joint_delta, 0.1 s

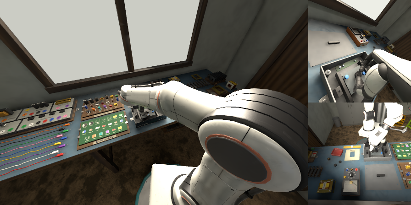R joints -44 3 119 -62 69 83, 487 243 36, 0 0 -100, 83 -56 0, 9, tips 24 45 155, 25 86 156, 9 65 89, -15 61 80, -31 59 72. Torso joints 338. Base. Head 4 45. Camera 21 163 606, 70 5 -71, 8 -100 0

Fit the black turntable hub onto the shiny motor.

R501500498501502497491t501507497i501492496m500500500r500500500l500500501 E500500
